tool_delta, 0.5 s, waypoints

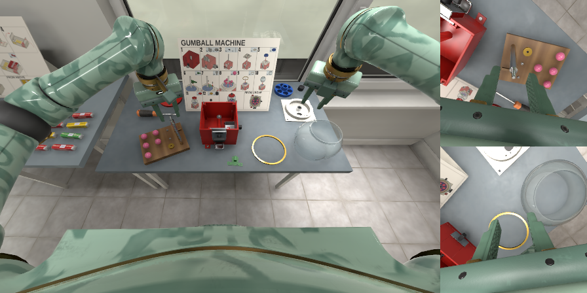R 301 338 365, 10 98 18, 87 0 -49, 40. L -165 360 329, -1 100 0, -91 -1 -40, 40. Base. Head 0 60. Camera 559, 0 86 50, 100 0 0

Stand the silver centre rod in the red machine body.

R500500500 L501500544501500500500 B500500500
